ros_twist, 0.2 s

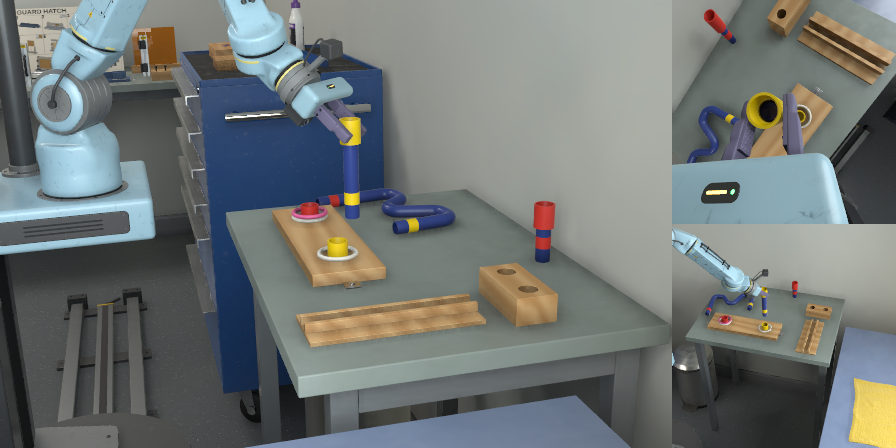R 455 -457 207, 52 -56 -65, -73 -69 1, 30. Base. Camera 141 -1644 461, 23 92 -30, 97 -25 -3

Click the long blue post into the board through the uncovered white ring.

twist: {linear: {x: -0.097, y: -0.019, z: -0.023}, angular: {x: 0.00, y: -0.01, z: -0.20}}
gripper: {position: 0.020}
cmd_vel: {linear: {x: 0.000, y: 0.000}, angular: {z: 0.00}}
